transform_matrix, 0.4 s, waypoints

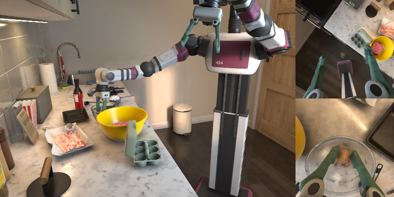R 468 -587 57, 17 -4 -98, -32 -95 -1, 34. L 586 -18 436, 38 -11 -92, 8 -99 15, 100. Camera 1312 206 512, -82 -48 -32, -49 87 -3
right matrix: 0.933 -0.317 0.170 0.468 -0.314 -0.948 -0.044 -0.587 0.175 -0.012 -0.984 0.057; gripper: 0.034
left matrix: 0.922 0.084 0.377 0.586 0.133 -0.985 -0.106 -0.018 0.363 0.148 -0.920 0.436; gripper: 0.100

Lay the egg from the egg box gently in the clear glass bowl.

right matrix: 0.933 -0.317 0.171 0.469 -0.314 -0.948 -0.047 -0.587 0.178 -0.010 -0.984 0.047; gripper: 0.052
left matrix: 0.922 0.084 0.377 0.586 0.133 -0.985 -0.106 -0.017 0.363 0.148 -0.920 0.436
